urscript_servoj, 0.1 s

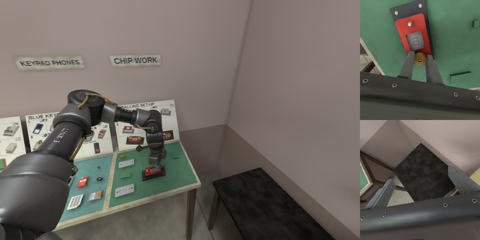R joints 95 87 -67 133 -68 -3 -48, 478 -416 292, 71 25 -66, 19 -97 -16, 110. L joints 103 41 -122 100 -65 5 72, 523 336 46, 1 0 -100, 97 24 1, 24. Torso joints 692. Base. Camera 133 37 610, 79 35 -50, 41 -91 0
servoj([1.6661, 1.5109, -1.1610, 2.3152, -1.1888, -0.0539, -0.8413]) # right
rq_move(0) # right
servoj([1.7950, 0.7170, -2.1294, 1.7506, -1.1357, 0.0899, 1.2496]) # left
rq_move(200) # left
set_torso([0.692])
set_base([0.000, 0.000, 0.0000])

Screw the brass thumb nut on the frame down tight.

servoj([1.6660, 1.5129, -1.1609, 2.3138, -1.1871, -0.0522, -0.8437]) # right
servoj([1.8290, 0.6940, -2.1930, 1.7628, -1.0925, 0.1046, 0.7423]) # left
rq_move(214) # left
set_base([0.000, 0.000, -0.0005])
